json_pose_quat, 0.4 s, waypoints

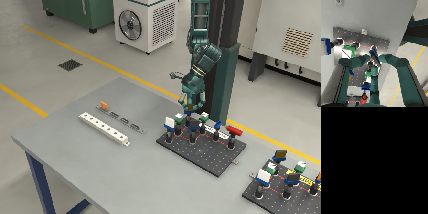R 366 185 979, -5 -8 -100, -96 27 3, 25, tips 0 -22 153, 18 10 152, -18 10 152. Base. Camera 1305 788 1768, -63 -51 -59, -64 77 2
{"arm": {"position": [0.366, 0.185, 0.979], "rotation": [0.043, 0.604, -0.796, 0.016], "gripper": 0.025, "thumb": [0.000, -0.022, 0.153], "index": [0.018, 0.010, 0.152], "middle": [-0.018, 0.010, 0.152]}, "base": [0.000, 0.000, 0.000]}

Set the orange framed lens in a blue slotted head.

{"arm": {"position": [0.377, 0.161, 1.010], "rotation": [0.042, 0.587, -0.809, 0.015], "gripper": 0.028, "thumb": [0.000, -0.022, 0.152], "index": [0.020, 0.011, 0.152], "middle": [-0.020, 0.012, 0.152]}}
